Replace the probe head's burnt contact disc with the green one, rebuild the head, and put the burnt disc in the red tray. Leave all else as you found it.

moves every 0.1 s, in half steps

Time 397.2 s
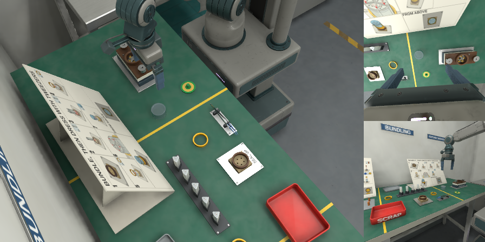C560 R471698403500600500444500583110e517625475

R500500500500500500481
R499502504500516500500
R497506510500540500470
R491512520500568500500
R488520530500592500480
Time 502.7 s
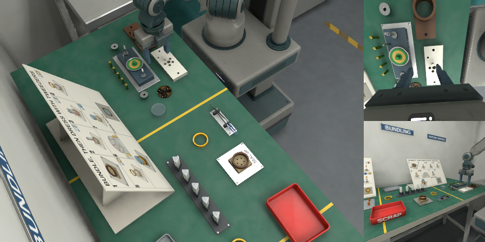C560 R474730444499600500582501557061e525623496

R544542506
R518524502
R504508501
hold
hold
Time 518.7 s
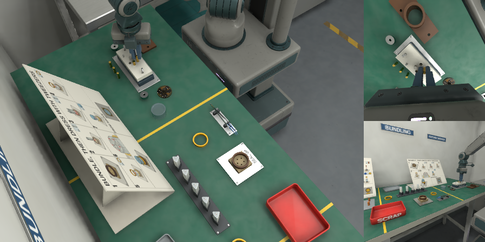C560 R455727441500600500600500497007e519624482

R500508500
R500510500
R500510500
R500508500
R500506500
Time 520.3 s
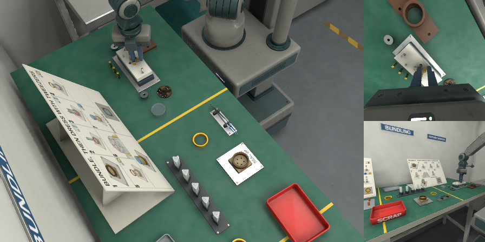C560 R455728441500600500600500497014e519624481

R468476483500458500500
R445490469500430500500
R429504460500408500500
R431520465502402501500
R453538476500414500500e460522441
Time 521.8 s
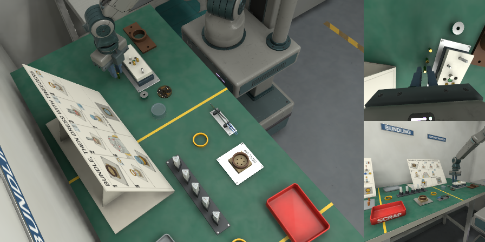C560 R438736432500600500562500578014e506631461

R500508500
hold
R500502500
R500500500500500500493
hold
R500500500
hold
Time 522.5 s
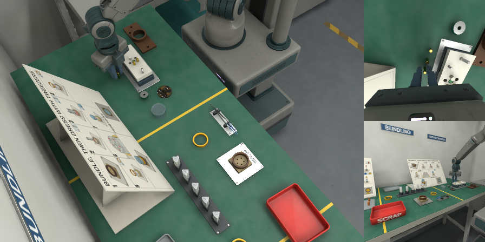C560 R438737431500600500562500579014e506631460

hold
hold
R502494501
R503466503
R511436510500498500497
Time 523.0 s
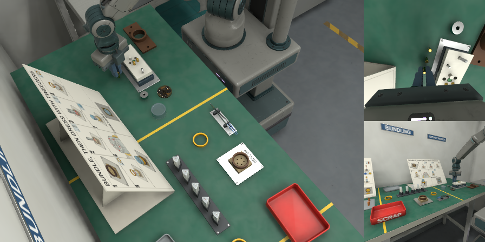C560 R438734432500600500562500579007e507630462

R534432530
R558448548500500500500
R563476552
R553502544
R530514524
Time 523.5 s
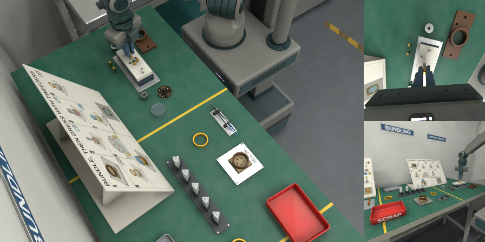C560 R451724443500600500561500579006e518624482

R510510508
R500504500
hold
hold
R500502500
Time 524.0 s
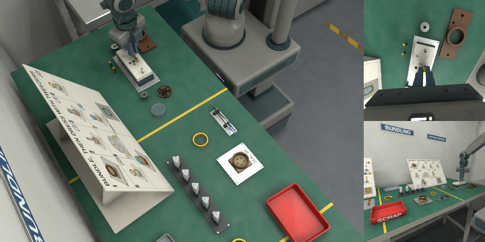C560 R452725444500600500562500579006e518624482

R502506501
R501508503
R499510502
R500510500
R500512500
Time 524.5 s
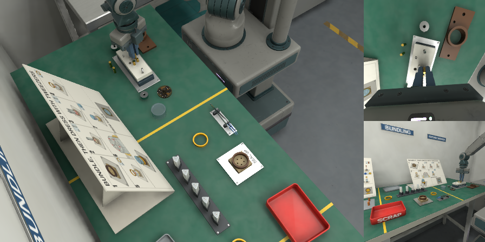C560 R453728444500600500562500579006e518624481

R500512500
R500512500
R500508500
hold
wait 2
R500500500500500500508
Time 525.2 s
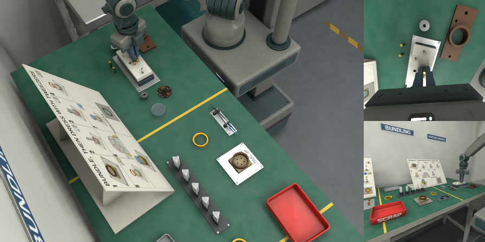C560 R453730444500600500562500579006e517624480

hold
hold
hold
R500492500
R500478500
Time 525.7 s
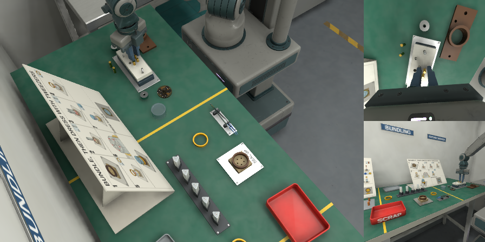C560 R452729444500600500562500579014e517624480

R487472496
R464476488
R440490478
R423504473
R428522475
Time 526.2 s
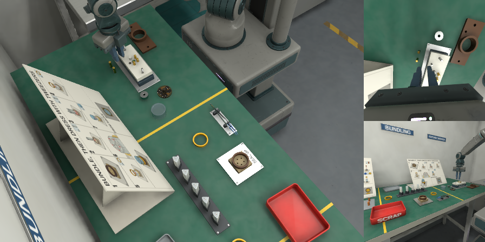C560 R439725439500600500561499579014e512627472

R451540484
R477538493
R492524498
hold
R500502500
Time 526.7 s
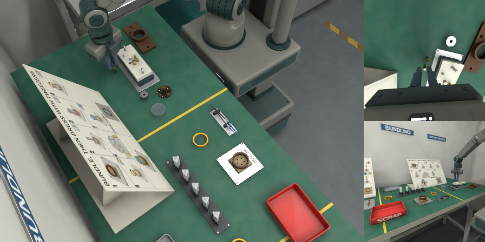C560 R434732437500600500561500579014e505630463

hold
hold
R500512500
R500522500
R500522500
R501514503
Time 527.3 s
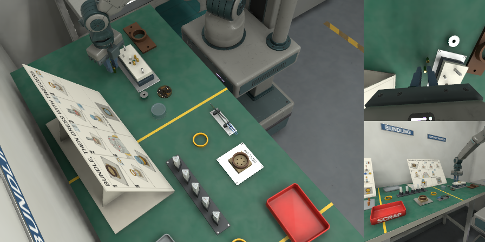C560 R434736437500600500561500579014e504631462

R501508503
R500504500
hold
hold
R500500500500500500492
hold
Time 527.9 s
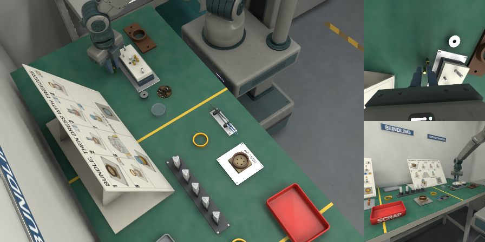C560 R434737437500600500561500579007e504631462

hold
hold
R500484500500500500497
R504454499
R521436500
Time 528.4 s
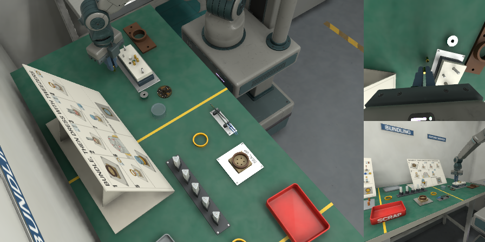C560 R434732437500600500561500579006e506630464

R545434504
R559456505500500500500
R561488505
R545510504
R520512502
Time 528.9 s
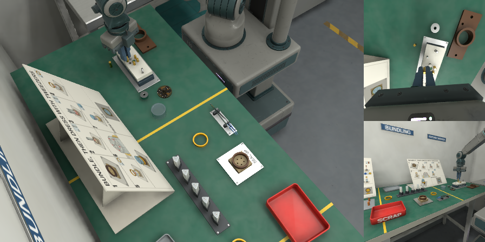C560 R448724439500600500562500579006e516625476

R504506499
hold
R500500500
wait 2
R500502500
R500506500
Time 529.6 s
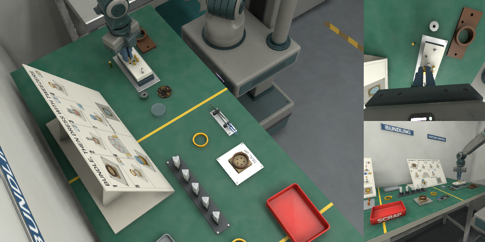C560 R448725438500600500562500579006e516625476

R500508500
R500508500
R500508500
R500508500
R502508501
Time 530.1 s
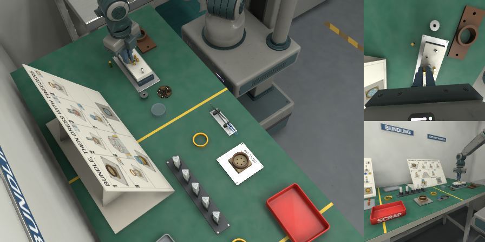C560 R448728438500600500562500579006e515625475

R502508501
R500508500
R498508499
R500506500
R499504502
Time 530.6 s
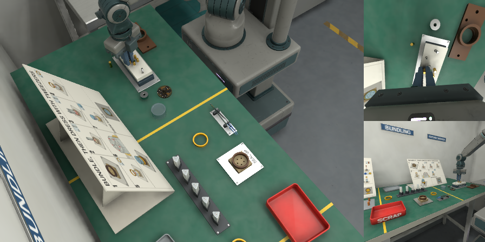C560 R448730438500600500562500579006e514626474

hold
R500500500
hold
R500500500500500500508
hold
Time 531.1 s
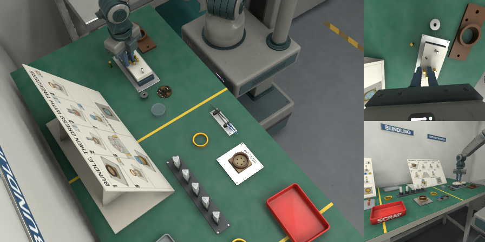C560 R448730438500600500562500579014e514626474

hold
hold
R500492500
R500478500
R486472504
R463476509
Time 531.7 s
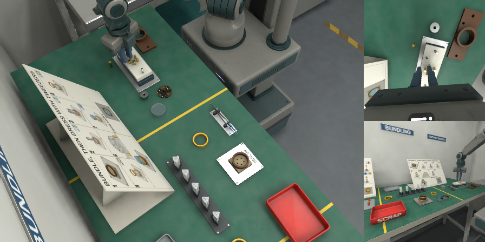C560 R446725439500600500562500579014e515625475

R440490516
R421504523e460520454
R426520522e455524450
R450538513
R476538509
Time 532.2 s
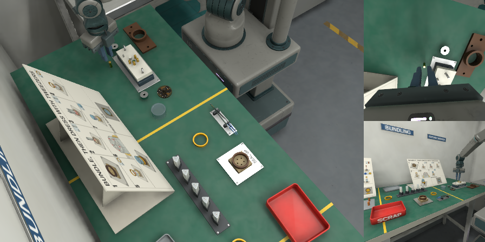C560 R430730444500600500561500579014e505630465

R492524504
R499508502
R500502500
hold
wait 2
R500512500
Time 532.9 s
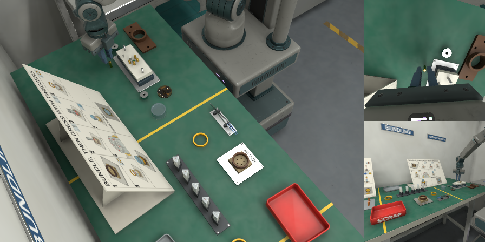C560 R430732444500600500561500579014e503631464

R500522500
R500522500
R500514500
R500508500
R500504500
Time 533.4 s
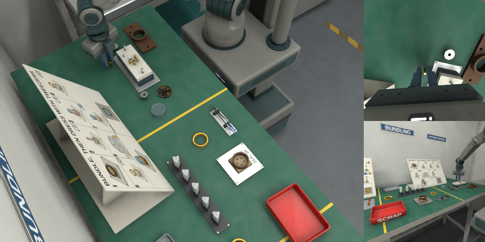C560 R429736444500600500561500579014e502632462

R502502501
R502502501500500500492
R500500500
hold
hold
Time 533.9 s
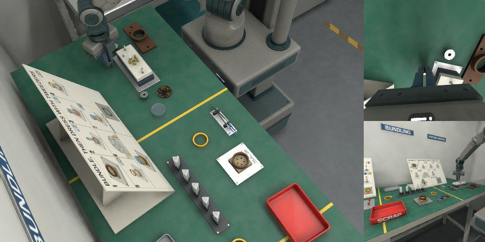C560 R430737444500600500561500579007e502632462

R500494500500500500497
R504464499
R515434499
R545428498
R573444496
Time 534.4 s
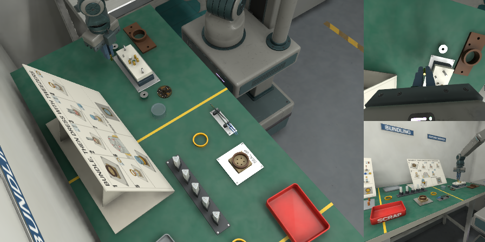C560 R434726444500600500561500579006e509628469

R579478496
R568508499
R538516500
R513510500
hold
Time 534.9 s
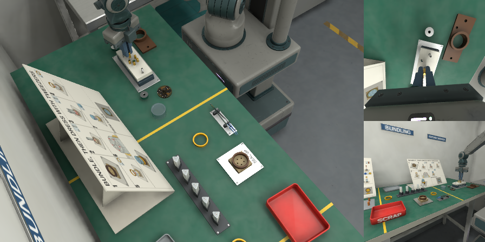C560 R448725443500600500562500579006e516625479

hold
hold
R500500500
R500504500
R500508500
R500510500
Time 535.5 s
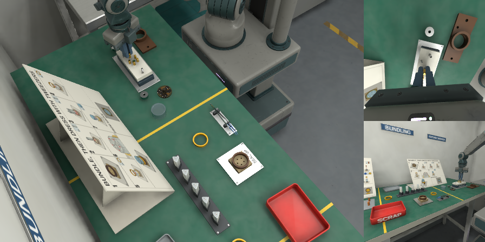C560 R448726443500600500562500579006e516625478

R500510500
R500510500
R502512501
R502512501
R500510500
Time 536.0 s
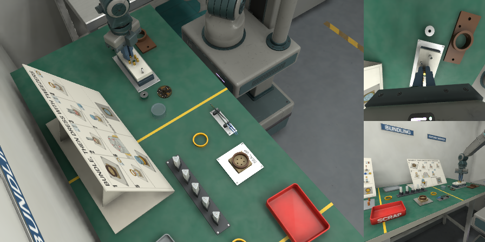C560 R448729443500600500562500579006e515625476

hold
R500502500
hold
hold
R500500500500500500508
hold
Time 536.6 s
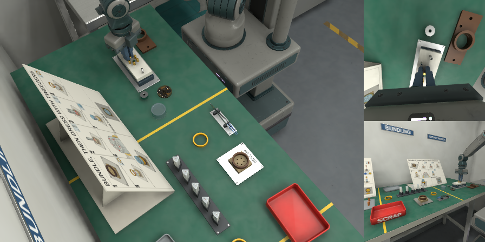C560 R448730443500600500562500579014e515625476

hold
hold
R500498500
R500486500
R501472504
R504470527500506500500
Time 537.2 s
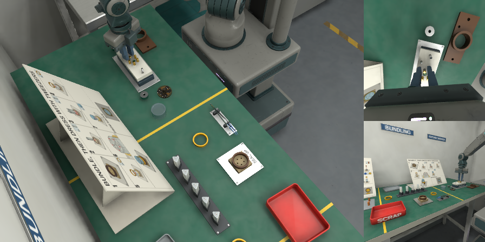C560 R448727443500600500561500579014e516625478

R509474551500514500540
R512484580500520500540
R513496597500522500540
R515512604500524500520
R515526595500526500500
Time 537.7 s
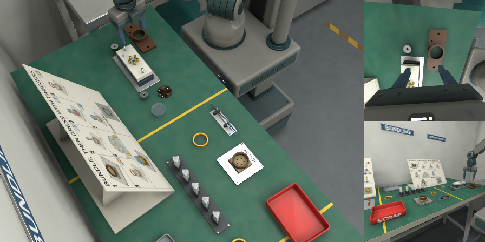C560 R451725465500600500575500567073e522623494

R510540566500522500500
R505548535502516501500
R501536515
R500516506
R500504500500500500500
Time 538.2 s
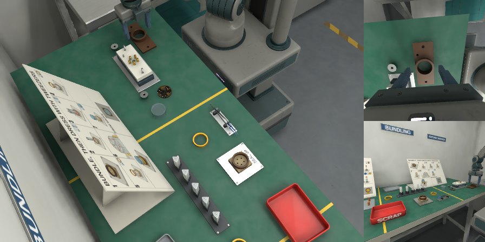C560 R453734475500600500582500557073e521623493

hold
hold
R500500500
R500502500
R500518500
R499532502500502500500
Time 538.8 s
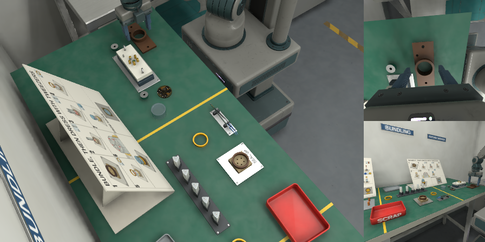C560 R453736475500600500582500557073e520623492

R499532502
R502522501
R502512501
R500506500
hold
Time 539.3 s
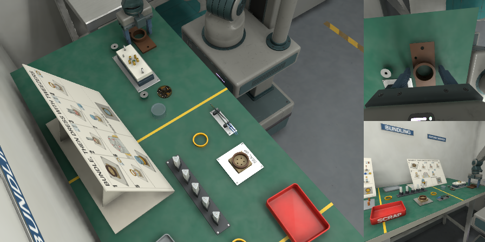C560 R453741475500600500583500556073e517624487

R500500500500500500473
hold
hold
hold
R498492499
R498458493
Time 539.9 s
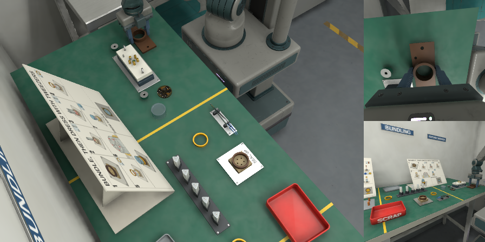C560 R453740475500600500583500556055e517624488

R500422481
R499410451
R497422417
R498452390
R499482380
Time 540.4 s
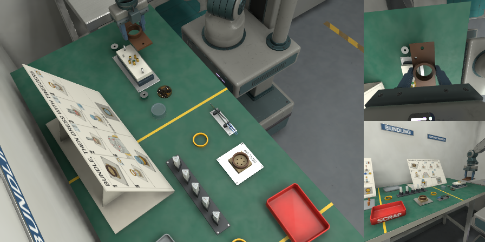C560 R452721458500600500583500556055e522623493

R498506390
R498516415
R498514453
R499508485
R500504500
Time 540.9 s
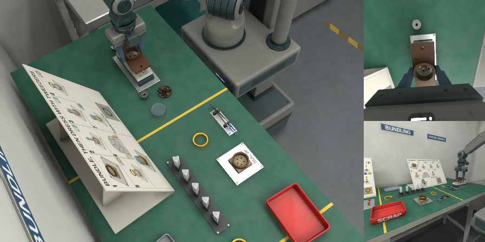C560 R452723440500600500583500556055e518624481

hold
hold
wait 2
R499504502
R499508502500502500500
R502510501
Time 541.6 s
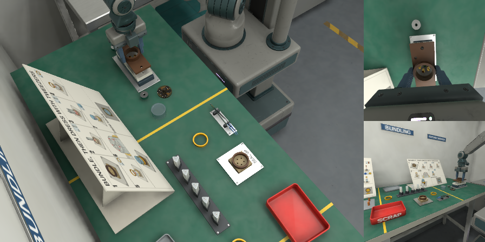C560 R452724440500600500583500556055e518624481

R502510501
R500510500
R498510499
R500510500
R500510500
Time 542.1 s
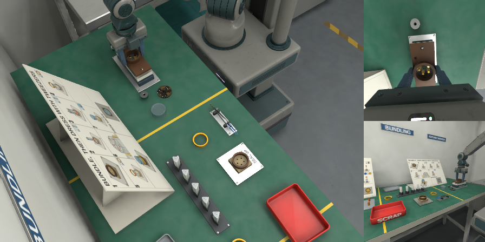C560 R452727440500600500583500556055e517625479

R500508500
R500510500
R500510500
R500508500
hold
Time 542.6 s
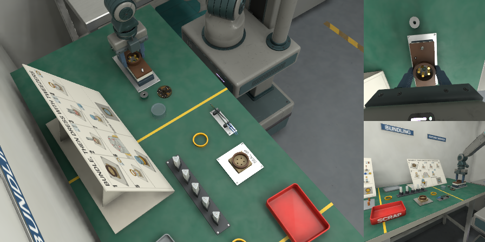C560 R452730440500600500583500556055e516625478

hold
R499502502500500500515
hold
hold
hold
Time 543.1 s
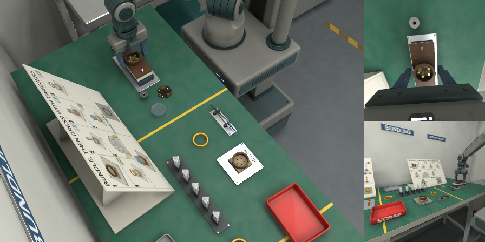C560 R452730440500600500583500556070e516625478

R500494500500486500500
R500486500500464500500
R500476500500438500500
R500470500500418500500
R491472510500406500500
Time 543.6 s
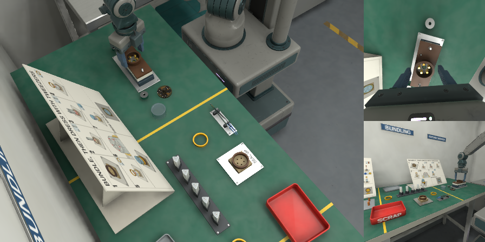C560 R452726440500600500552500585070e517624481

R472476529501402498500
R452486550501402498465
R438496568500402500500
R436512574502402501500e471508478
R437532570502402501500
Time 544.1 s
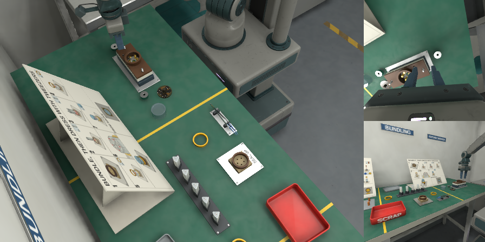C560 R439723454500600500465500594035e513625480

R452548552502400501500
R472558533500402500500
R491548514500422500500
R499526504502456501500
R500508500500482500500
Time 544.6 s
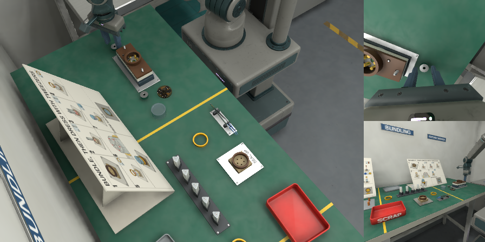C560 R432735462500600500411500545035e504628475

R500502500500496500500
hold
hold
R500510500
R500522500
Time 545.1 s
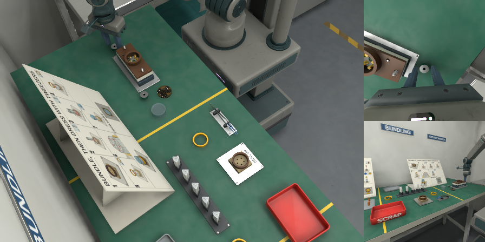C560 R432736462500600500410500544035e504628475

R500522500
R500514500
R500508500
hold
R500502500
